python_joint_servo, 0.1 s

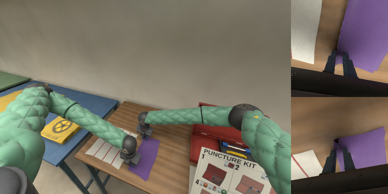R joints 80 3 -111 90 79 -68 -87, 636 226 19, 0 0 -100, -4 -100 0, 18. L joints 81 57 -125 135 53 -65 -94, 432 236 20, 0 0 -100, -4 -100 0, 18. Torso joints 799. Base. Camera 140 34 758, 77 29 -56, 35 -94 0
right.servo_j([1.395, 0.054, -1.944, 1.568, 1.381, -1.195, -1.515])
right.gripper.move(0.018)
left.servo_j([1.408, 0.994, -2.179, 2.360, 0.933, -1.143, -1.645])
left.gripper.move(0.018)
torso.move(0.799)
base.move(0.000, 0.000, 0.000)

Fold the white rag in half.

left.servo_j([1.430, 1.033, -2.182, 2.379, 0.939, -1.149, -1.672])
left.gripper.move(0.021)
